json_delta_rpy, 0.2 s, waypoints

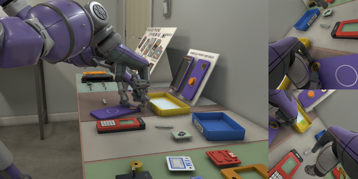R 440 -243 92, 4 -24 -97, 98 17 0, 22, tips 15 21 124, 15 73 126, 6 44 75, -10 40 66. L 480 -105 8, 2 -2 -100, -74 67 -3, 15, tips 17 -25 107, 17 -68 108, 6 -43 72, -10 -40 64. Base. Camera 262 -834 268, 28 93 -25, 96 -28 1

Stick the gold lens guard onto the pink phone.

{"right": {"thumb": {"thumb_x": 0.2, "thumb_y": -0.5, "thumb_z": 0.0}, "index": {"index_x": 0.0, "index_y": -0.2, "index_z": 0.0}, "middle": {"middle_x": 0.0, "middle_y": 0.0, "middle_z": -0.3}, "ring": {"ring_x": 0.0, "ring_y": 0.1, "ring_z": -0.1}}, "left": {"position": {"x": 0.0, "y": 0.0, "z": 2.0}, "grip": 0.17, "thumb": {"thumb_x": 0.2, "thumb_y": -0.1, "thumb_z": 0.0}, "index": {"index_x": 0.0, "index_y": -0.1, "index_z": 0.0}, "middle": {"middle_x": 0.0, "middle_y": -0.4, "middle_z": 2.3}, "ring": {"ring_x": 0.0, "ring_y": -0.1, "ring_z": 1.4}}, "base": {"forward": 0.0, "left": 0.1, "turn_left": 0.0}}
